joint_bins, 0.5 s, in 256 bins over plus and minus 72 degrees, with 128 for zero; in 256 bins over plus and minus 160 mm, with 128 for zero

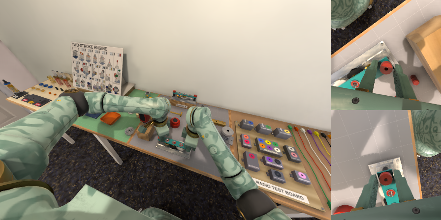R joints 43 -4 -44 92 130 164 70, 435 6 58, -1 1 -100, -100 3 2, 31. L joints 78 39 -89 110 102 -102 56, 436 156 61, 0 1 -100, 73 68 0, 30. Torso joints 302. Base. Head 20 45. Camera 157 28 561, 66 24 -71, 34 -94 0

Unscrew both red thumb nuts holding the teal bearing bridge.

132 133 122 129 149 115 149 0 129 128 128 128 128 128 125 0 128 128 128 128 128 128
